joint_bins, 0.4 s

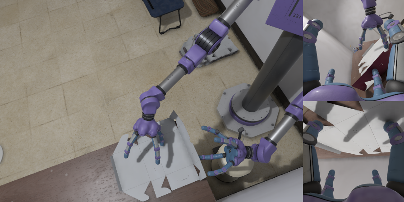R joints 55 16 29 -161 59 72, 904 -403 74, 64 20 -75, 23 88 43, 195, tips 0 -109 179, 108 2 180, 0 109 179, -109 0 179. L joints 36 -13 33 132 -69 -26, 768 -130 153, 49 -82 28, -83 -54 -14, 195, tips 0 110 179, 110 0 179, 0 -110 179, -110 0 179. Camera 1055 -121 1212, -31 -31 -90, -53 84 -11

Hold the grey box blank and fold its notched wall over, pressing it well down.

128 128 129 128 128 128 255 128 128 128 129 127 128 128 128 128 128 128 128 161 121 81 118 160 108 255 128 128 128 128 128 128 128 128 128 128 128 128
